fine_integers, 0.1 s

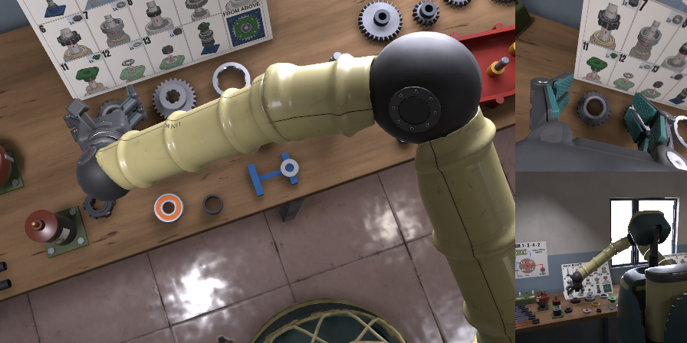R 770 249 840, 71 0 -71, 0 -100 1, 95. Base. Camera 377 84 1822, 19 -6 -98, -32 -95 0
77002,24894,84024,28970,53,12005,9465,0,0,0

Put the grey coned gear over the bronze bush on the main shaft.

77113,24856,83603,28972,58,12011,9464,-4,2,-1
